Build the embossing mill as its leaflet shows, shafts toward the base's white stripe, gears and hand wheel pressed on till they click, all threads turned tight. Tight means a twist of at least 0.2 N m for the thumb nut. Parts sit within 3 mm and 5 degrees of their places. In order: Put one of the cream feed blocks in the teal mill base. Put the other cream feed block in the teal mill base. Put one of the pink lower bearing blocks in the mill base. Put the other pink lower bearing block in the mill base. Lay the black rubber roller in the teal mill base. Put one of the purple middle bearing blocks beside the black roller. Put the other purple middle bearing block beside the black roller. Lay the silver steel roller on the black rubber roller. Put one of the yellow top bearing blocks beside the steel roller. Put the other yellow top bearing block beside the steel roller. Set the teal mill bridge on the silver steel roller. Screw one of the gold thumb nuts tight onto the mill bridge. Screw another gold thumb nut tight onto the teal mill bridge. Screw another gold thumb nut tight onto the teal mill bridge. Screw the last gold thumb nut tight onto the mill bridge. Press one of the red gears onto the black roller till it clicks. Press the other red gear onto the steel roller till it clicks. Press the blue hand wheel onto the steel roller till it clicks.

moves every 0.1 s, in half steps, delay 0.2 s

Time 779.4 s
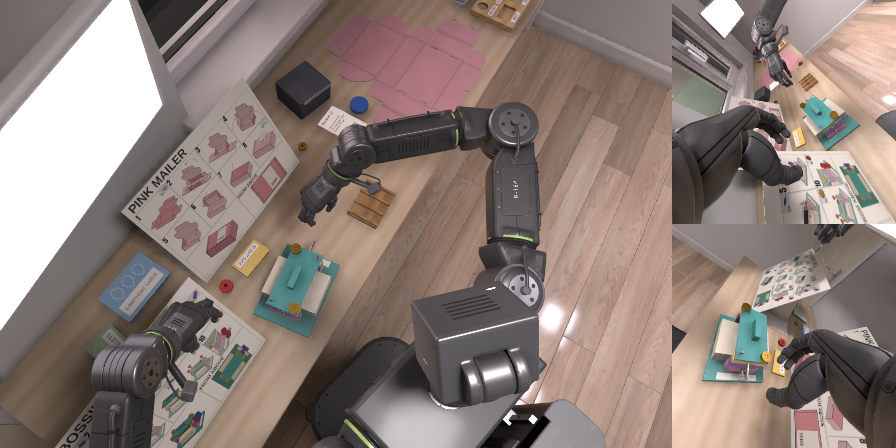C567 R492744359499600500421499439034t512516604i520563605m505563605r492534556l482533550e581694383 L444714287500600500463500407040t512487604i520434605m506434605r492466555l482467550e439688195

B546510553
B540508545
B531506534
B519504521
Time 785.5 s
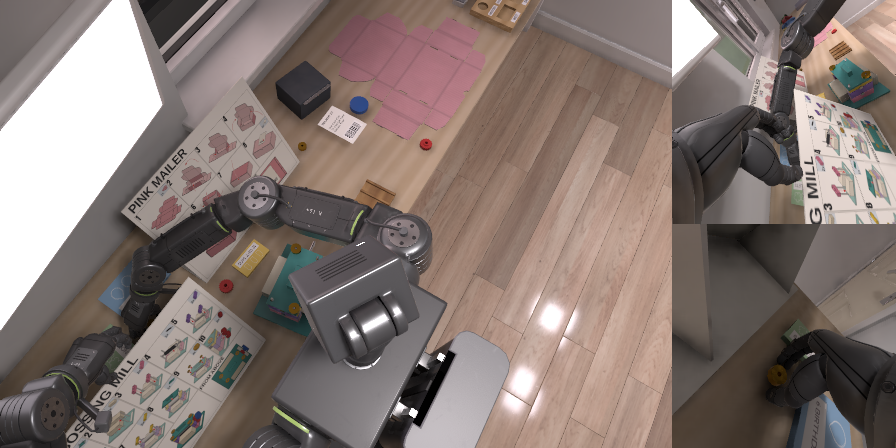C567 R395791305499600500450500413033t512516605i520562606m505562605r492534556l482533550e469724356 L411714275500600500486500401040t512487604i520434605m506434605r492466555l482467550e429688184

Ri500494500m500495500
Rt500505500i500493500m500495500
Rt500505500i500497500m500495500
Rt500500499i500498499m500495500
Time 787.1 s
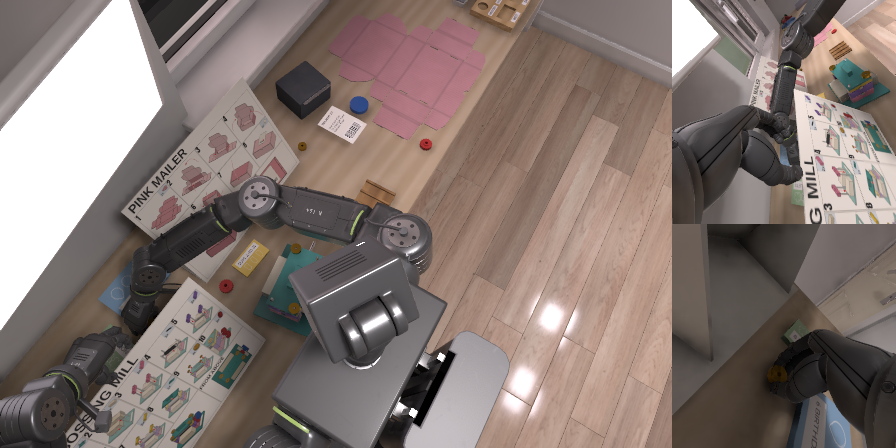C567 R395791305499600500450500413015t511524605i520553606m504551605r492534551l482533545e469724356 L411714275500600500486500401040t512487604i520434605m506434605r492466555l482467550e429688184

R503472501
R509448505
R528426527500502500500i495482493r500501499l500501499
R552416552500504500500e533432586
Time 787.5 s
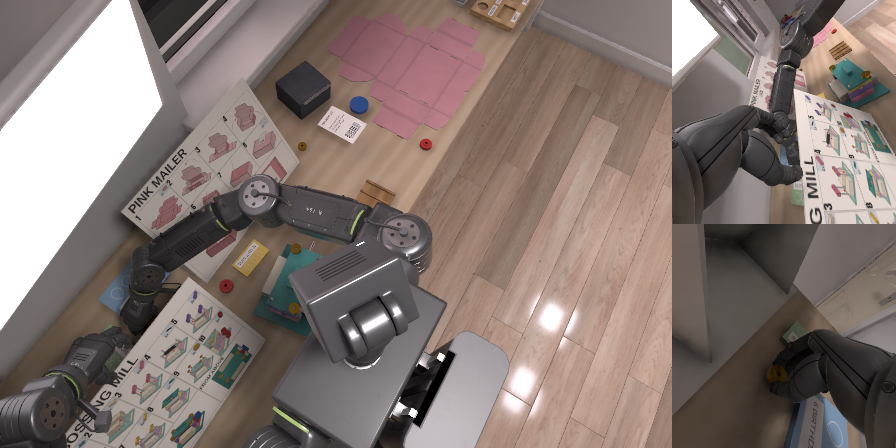C567 R395789305499600500450500413014t511525605i522553606m504551605r492533549l482533544e469724356 L411714275500600500486500401040t512487604i520434605m506434605r492466555l482467550e429688184

R574414580500506500500e555424607
R588416594499508498500e577428613
R598422603499510498500m501490495r499501499l500501500e593438611
R602430607499510498500e604448602 Le499496503
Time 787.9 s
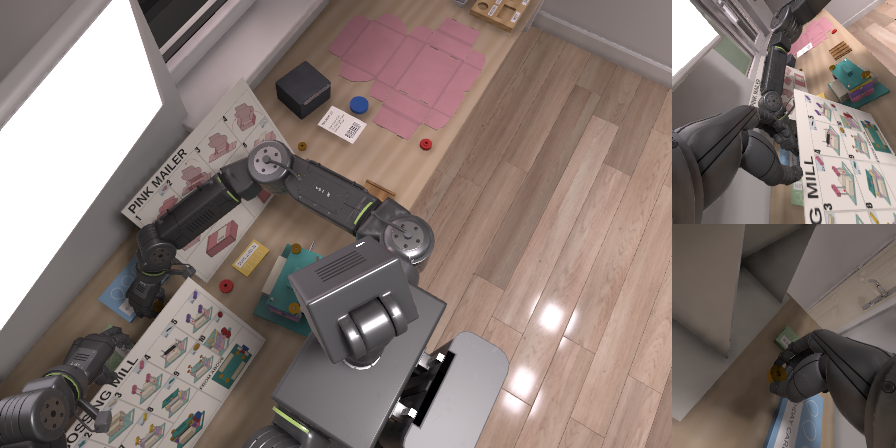C567 R404775315498600500447499415015t512525605i520554606m504550605r492534548l482534543e474712370 L411714275500600500486500401040t512487604i520434605m506434605r492466555l482467550e429688184

R606446612499508498500e618462594
R607464614499508498500e624474581
R608480616499508498500
R604490611498508496500
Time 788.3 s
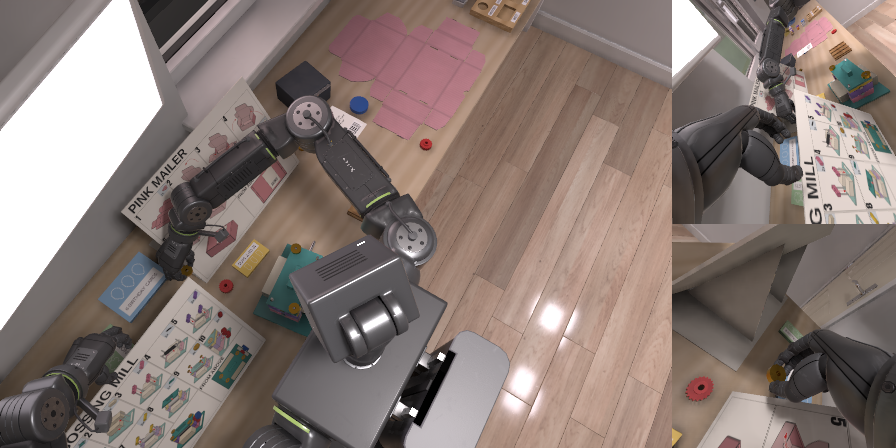C567 R421763334498600500442499418015t512524605i520553606m505550605r491535547l482535543e493702389 L411714275500600500486500401040t512487604i520434605m506434605r492466555l482467550e429688184

R588494594500506496500
R567498570501504497500
R540500540
hold
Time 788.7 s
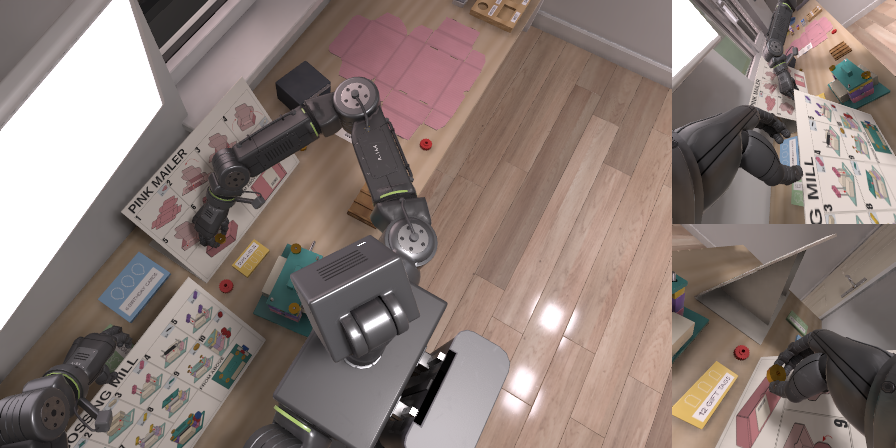C567 R438762352499600500439499421015t512524605i520553606m505550605r491535547l482535543e516701400 L412714275500600500486500401040t512487604i520434605m506434605r492466555l482467550e429688184

hold
hold
hold
B499499500
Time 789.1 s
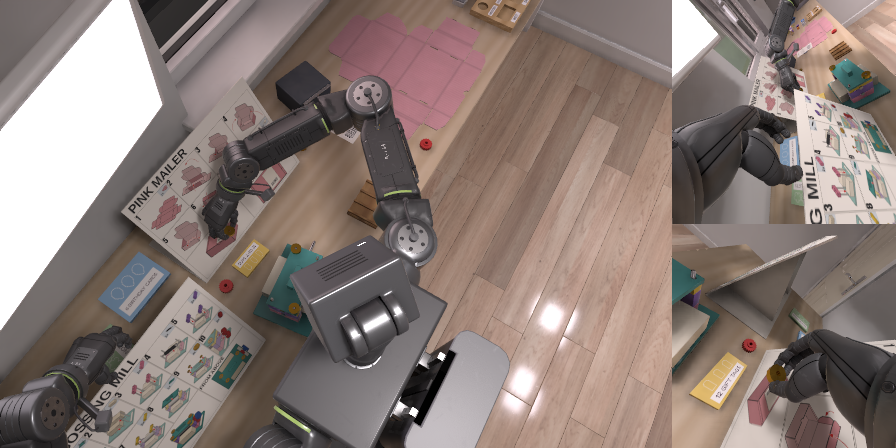C567 R442762355499600500438500421015t512524605i520553606m505550605r491535547l482535543e522702401 L411714275500600500486500401040t512487604i520434605m506434605r492466555l482467550e429688184

B495493499
B487481498
B478469497
B471460497
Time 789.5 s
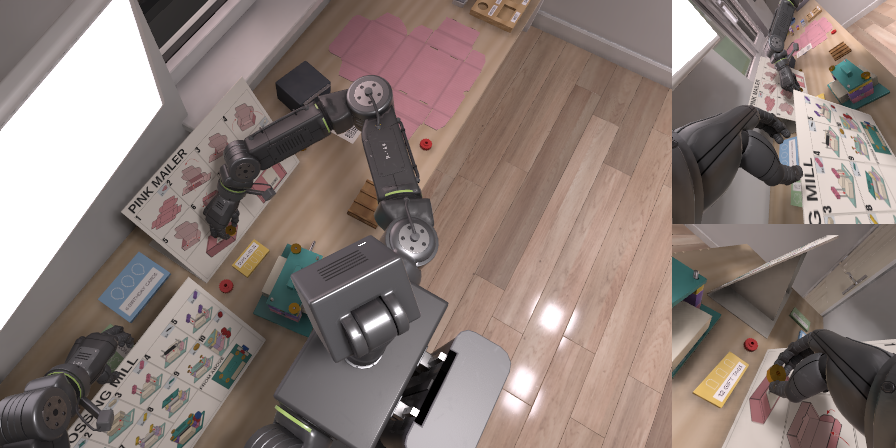C567 R443762356500600501438500421015t512524605i520553606m505550605r491535547l482535543e523702402 L413715276500600501486501401040t512487604i520434605m506434605r492466555l482467550e431688185

B468456496
B470457496
B474464497
Rm499491496r500501500 B481474498
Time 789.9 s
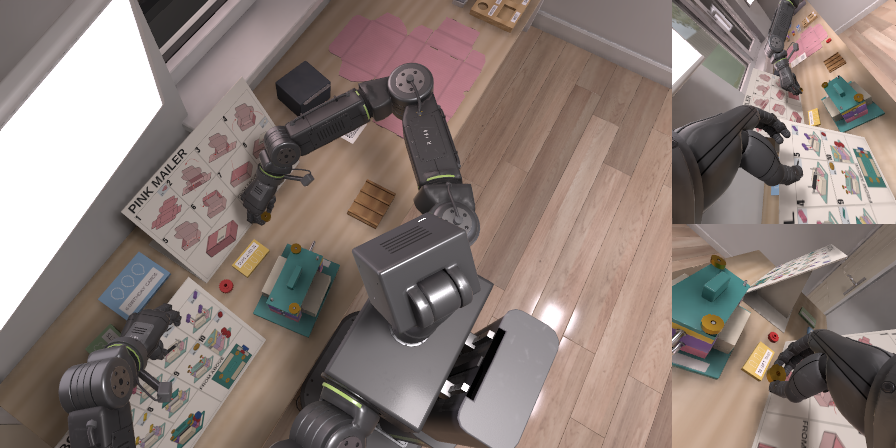C567 R466762366499600500437499422015t512524605i520553606m505550605r491535547l482535543e543702410 L435714286499600500485500401040t512487604i520434605m506434605r492466555l482467550e448688194

B490487499
hold
hold
hold
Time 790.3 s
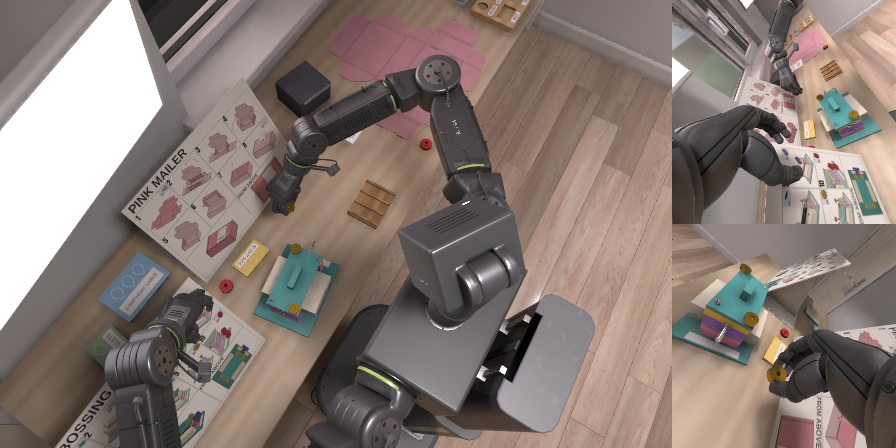C567 R476762372499600500437499422015t512524605i520554606m505550605r491536547l482535543e556702415 L445714292499600500484500401040t512487604i520434605m506434605r492466555l482467550e460688200

hold
hold
hold
hold
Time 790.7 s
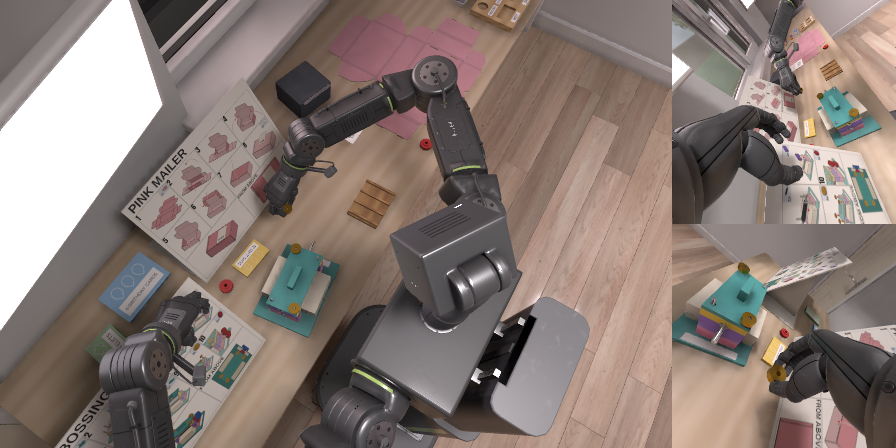C567 R475762371499600500437500422015t512524605i520554606m504550605r491536547l482535543e556702415 L444714291500600500484500401040t512487604i520434605m506434605r492466555l482467550e460688200

hold
hold
hold
R500496474500502500500
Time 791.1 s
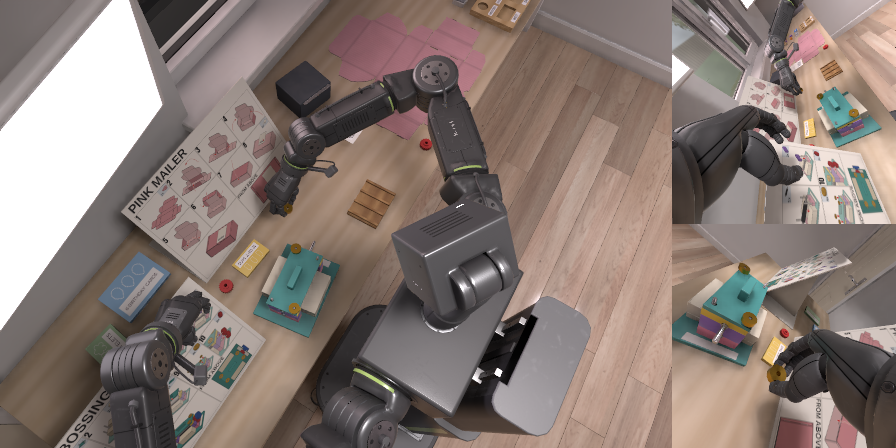C567 R475762371499600500437500422015t512524605i520554606m504550605r491536547l482535543e556702415 L444714291500600500484500401040t512487604i520434605m506434605r492466555l482467550e460688200

R498492447500506500500
R492488411500510500500
R490484385500514500500
R488482369500516500500e419462471
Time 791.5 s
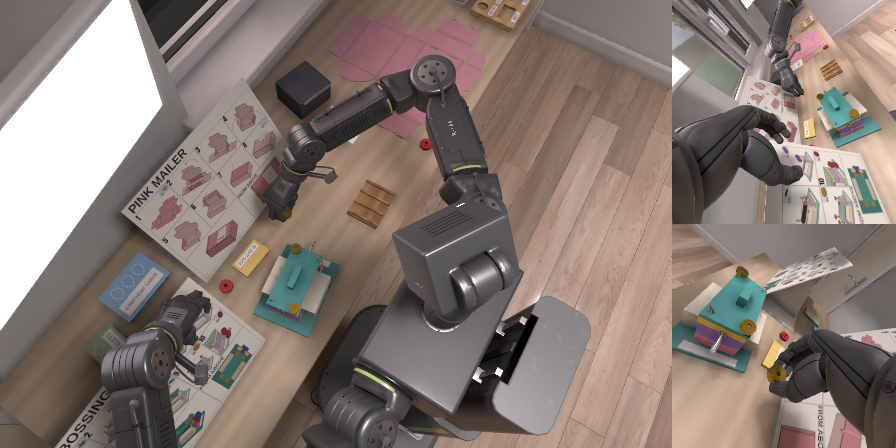C567 R475761365499600501435500424015t512524605i520554606m504550605r491536547l482535543e555701415 L444714291500600500484500401040t512487604i520434605m506434605r492466555l482467550e460688200

R489482362498516501500e408458460
R488482360498516501500t503528488i497481492
R489484362498516501500
R489488366499516503500
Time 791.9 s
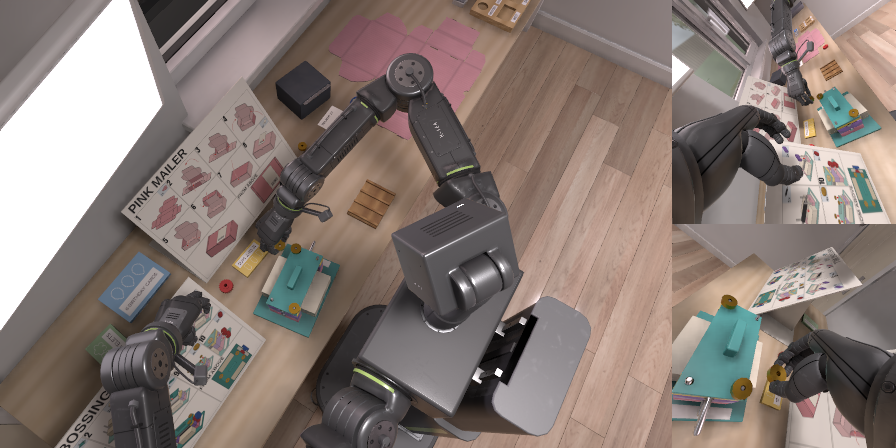C567 R472758343500600501428500430015t512524605i520554606m504550605r491536547l482535543e542695410 L444714291500600500484500401040t512487604i520434605m506434605r492466555l482467550e460688200

R491496378499514503500
R495516414499510503500
R498532453498506501500
R501530482t508527489
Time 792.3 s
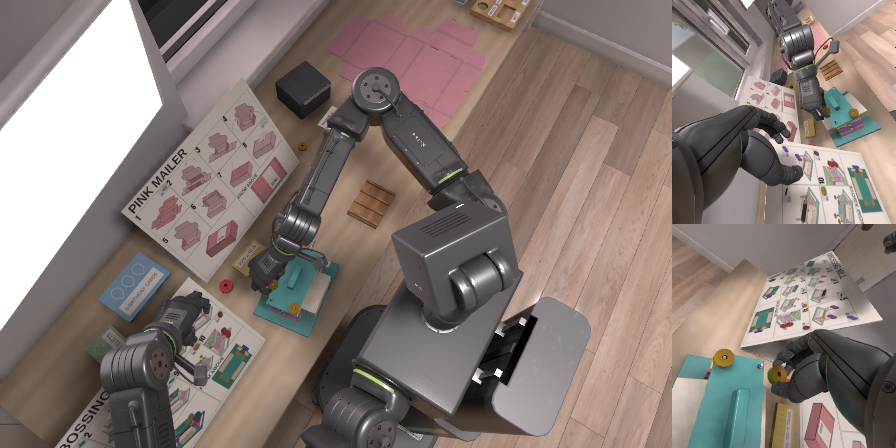C567 R470757320500600501422500437014t509525604i522552606m505551605r491536547l482535543e524693400 L444714291500600500484500401040t512487604i520434605m506434605r492466555l482467550e460688200

R503516497498502501500
hold
hold
Rt508528489i495481492
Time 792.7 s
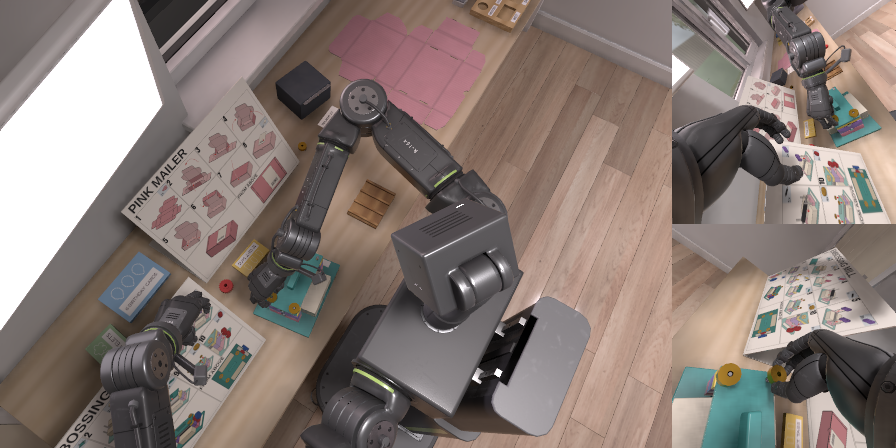C567 R469762316500600500421500439014t510525604i522552606m505551605r491536547l482535543e519697396 L444714291500600500484500401040t512487604i520434605m506434605r492466555l482467550e460688200

hold
hold
Ri492479491m500493497
hold
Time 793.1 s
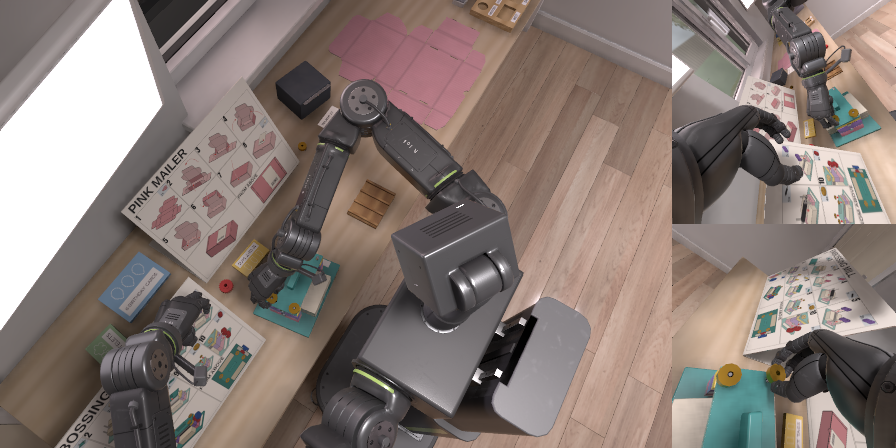C567 R469762316499600500421500439012t511526604i525552606m504548604r491536547l482535543e519698396 L444714291500600500484500401040t512487604i520434605m506434605r492466555l482467550e460688200

Rt508527488i491478489m501495498
hold
Rt510526489i491478490
Rt507526489i498479492m500499500
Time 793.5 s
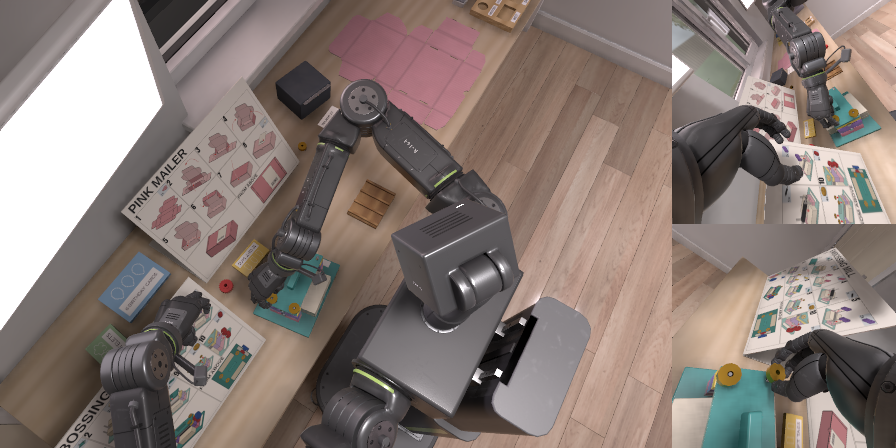C567 R469762316499600500421499439011t511526604i522554606m505547604r491536547l482535543e519698396 L444714291500600500484500401040t512487604i520434605m506434605r492466555l482467550e460688200

Rt503526489i498478492m500502502
Ri494475490m500504502
R503494501i494474489m500502501
R503474501i493473488m500500499
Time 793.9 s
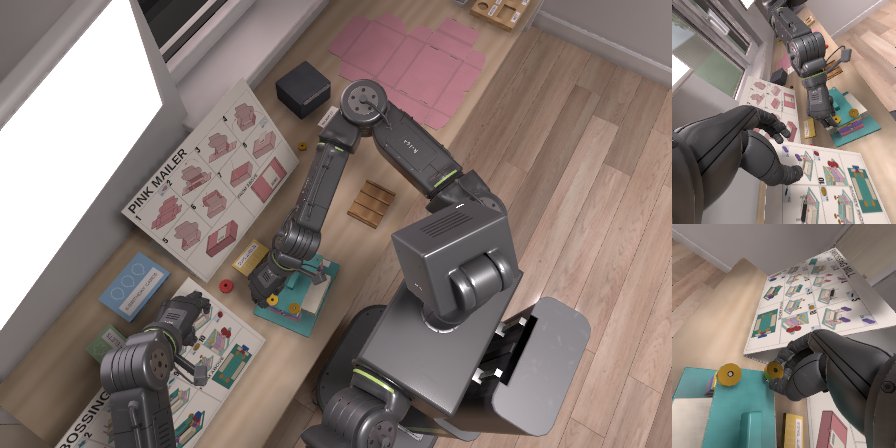C567 R469762316499600500421500439010t514527604i522556607m505545603r491536547l482535543e519698396 L444714291500600500484500401040t512487604i520434605m506434605r492466555l482467550e460688200

R507450508500498500500e516458507
R530440535497490497500t507524489i494474489m500499500
R557442570495482493500
R579452599492476490500i495476490m500500501
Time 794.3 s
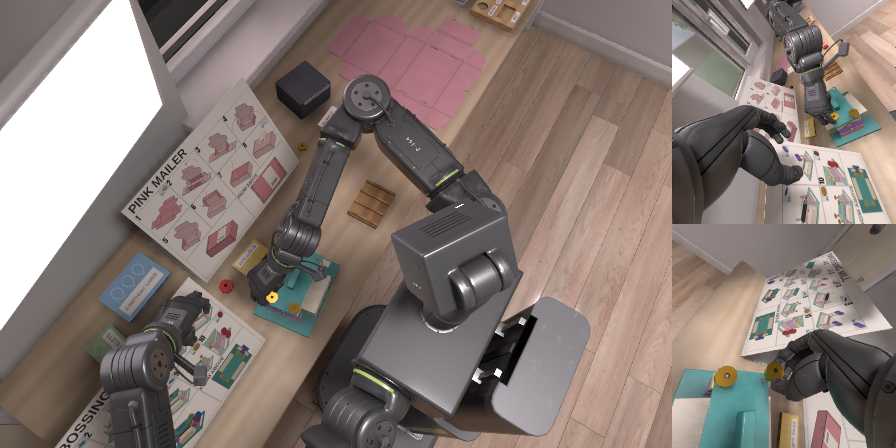C567 R470756317499600500422500438010t512528604i522556606m505546603r491536547l482535543e520695396 L444714291500600500484500401040t512487604i520434605m506434605r492466555l482467550e460688200

R593468616491470489500i498477491m500502501
R596500619491466489500
R594536613490464487500t501524489i498475490
R583574602490466487500t502523490i494473488e609566535
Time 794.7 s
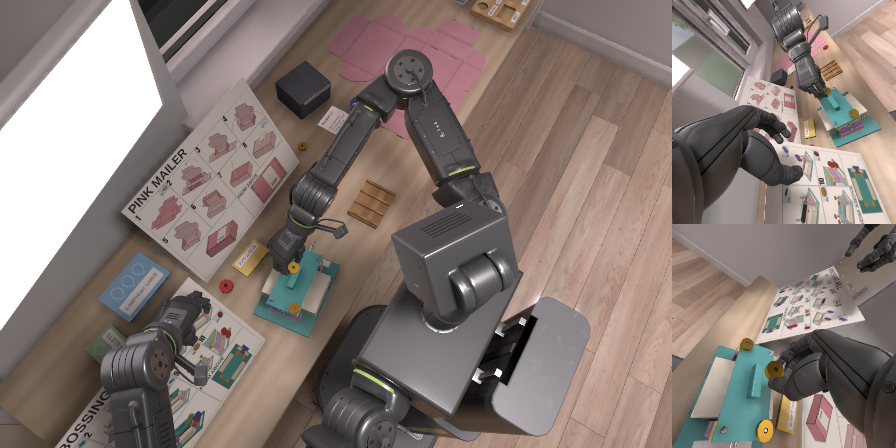C567 R483749334505600496432500427011t516528604i521557607m505545603r491536547l482535543e539690408 L444714291500600500484500401040t512487604i520434605m506434605r492466555l482467550e460688200

R574602591490466487500t505522491i491473488m500499500
R569618584492468486500t510521491i489475488m500497498
R565622579493470488500t512521491i492477490
R557618570494474490500t511523490i495477491m501500500
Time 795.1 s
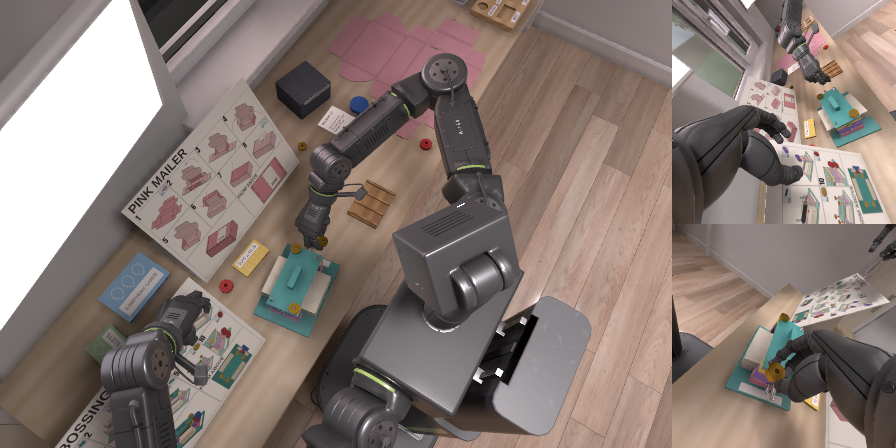C567 R498762351513599492448500414009t508529603i523555606m505547604r491536547l482535543e560701416 L444714291500600500484500401040t512487604i520434605m506434605r492466555l482467550e460688200

R546608555494478491500t507524489i497477491m501504502
R529588534i496475490e497534497
R515568515t504524490i493473489m500502501e486520497
R505540502502498499500t505523490i494475490m500500501e488514498
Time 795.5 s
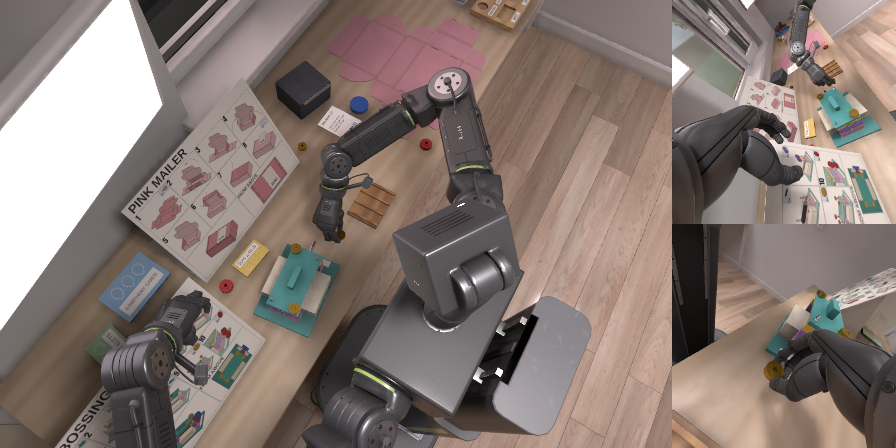C567 R507783363520597490462498408011t514528604i523556606m505547604r491536547l482535543e568712416 L444714291500600500484500401040t512487604i520434605m506434605r492466555l482467550e460688200

Re493508499
Ri493473488
Rt510522490m499493495
hold
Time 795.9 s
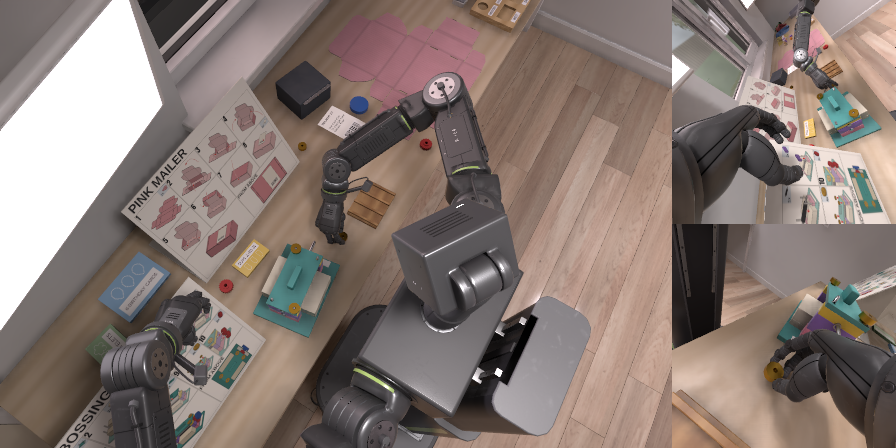C567 R508790364521597490463499407008t510529603i528553606m506548605r491536547l482535543e566715416 L444714291500600500484500401040t512487604i520434605m506434605r492466555l482467550e460688200

Ri493476490
Rt508525490i495477491m500499500
Rt507524490i493475489m500499499
Rt507521492i492477490m500501500
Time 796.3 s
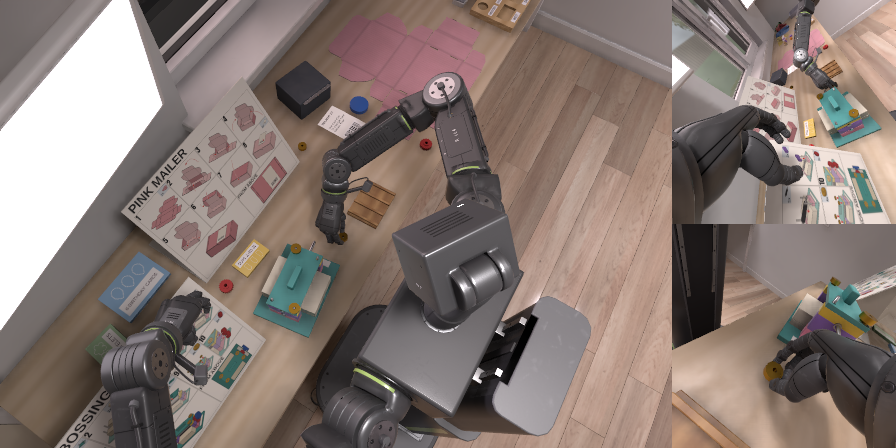C567 R508790364521597490463499407008t514527604i526554606m505542600r491536547l482535543e566715416 L444714291500600500484500401040t512487604i520434605m506434605r492466555l482467550e460688200

Rt504520493i499479493m500502501
Rt500520493i500478492
Rt498517494i500481493m500502501
Rt498510497i498484495m500504502
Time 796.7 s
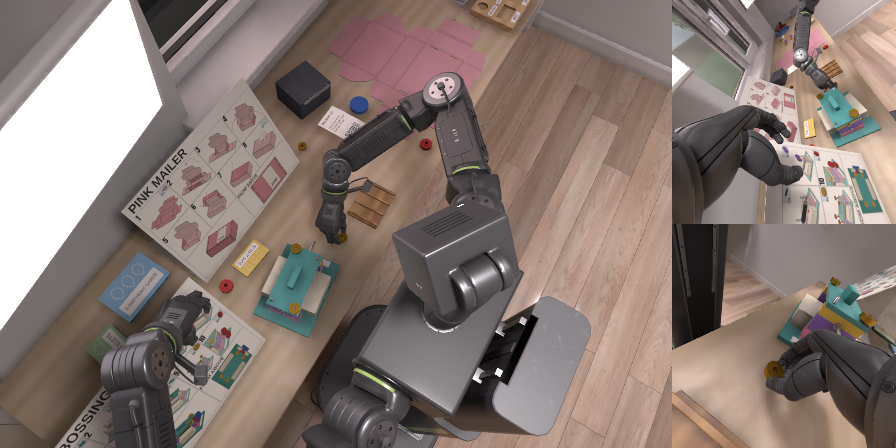C567 R508790364521597490463499407010t518526604i519556607m505542601r491536547l482535543e566715416 L444714291500600500484500401040t512487604i520434605m506434605r492466555l482467550e460688200

Rt501510497
R500502500t503515495i497483494m500501500
R502506499t503519494i498483494m500497499
R502510499
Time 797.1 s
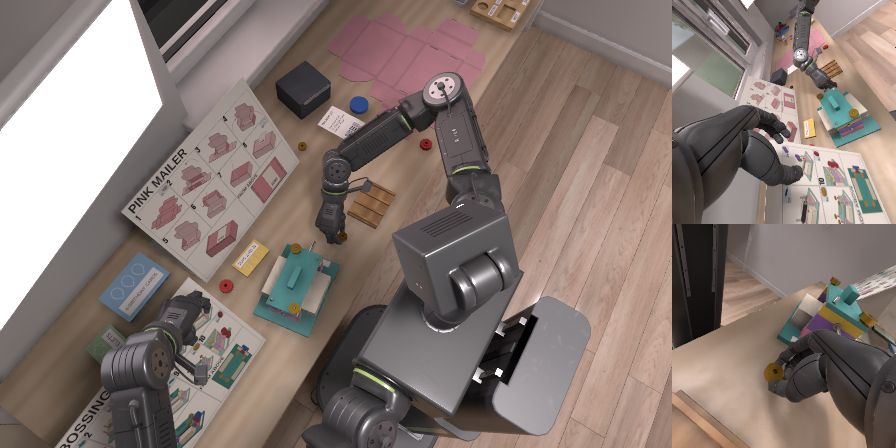C567 R508790364521597490463499407013t514525605i520555606m505545602r491536547l482535543e566715416 L444714291500600500484500401040t512487604i520434605m506434605r492466555l482467550e460688200

R502512499m500498499
R502514499t503518494i497483494
hold
R502498499t503521493i496481493m500499499
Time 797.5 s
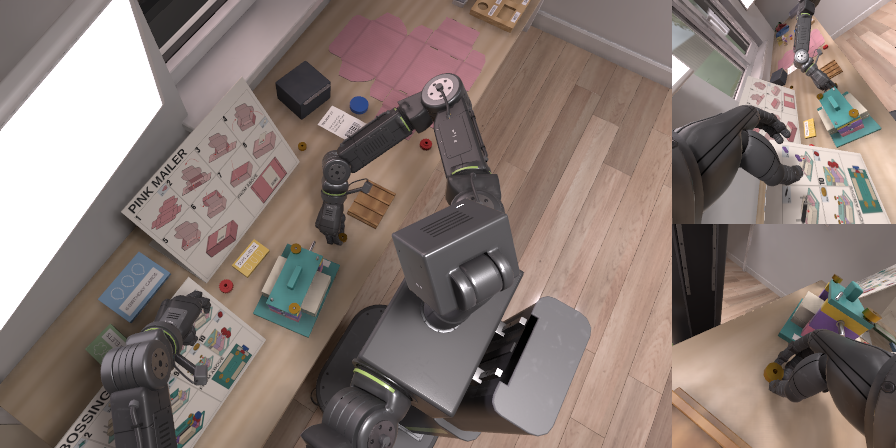C567 R508792364521597490463499407011t513525605i521555606m505544602r491536547l482535543e566716416 L444714291500600500484500401040t512487604i520434605m506434605r492466555l482467550e460688200

Rt504522492m500498499
hold
hold
hold
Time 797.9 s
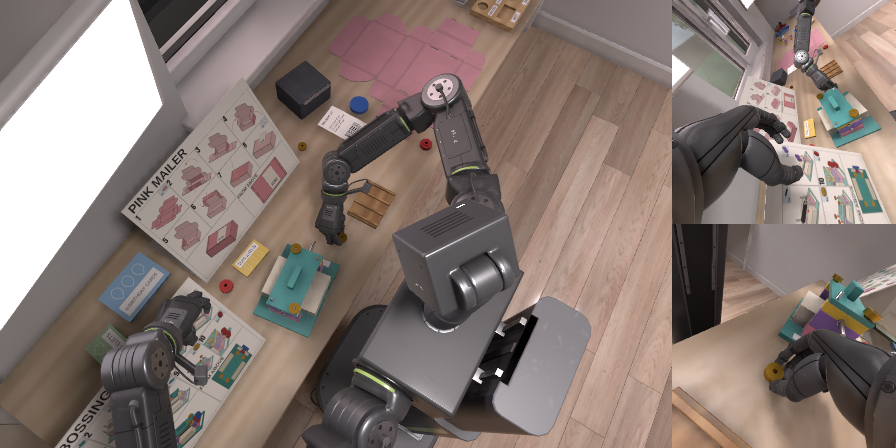C567 R508792364521597491463499407011t513526605i521555606m504543601r491536547l482535543e566716416 L444714291500600500484500401040t512487604i520434605m506434605r492466555l482467550e460688200

hold
R502500499t502516495i497485495
Rt501506499i499495499m500499500
Rt500499500i500501500m500501500
Rt500499500i500501500m500502500
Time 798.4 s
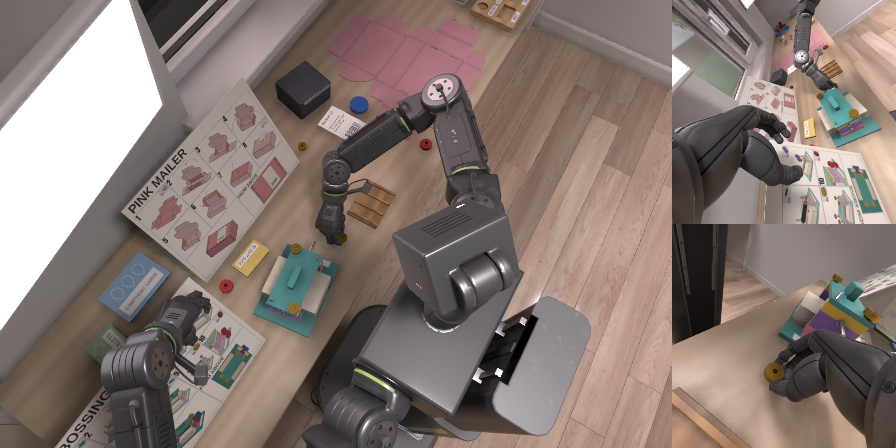C567 R508792364521597490463499407011t513526605i521555606m504543601r491536547l482535543e566716416 L444714291500600500484500401040t512487604i520434605m506434605r492466555l482467550e460688200

Rt500498500i500501500m500503500
Rt500498500i500502500m500503501
Rt500494500i500504499m500508501r500499501l500499501
Rt500488500i499508499m500515503r500499504l500500502
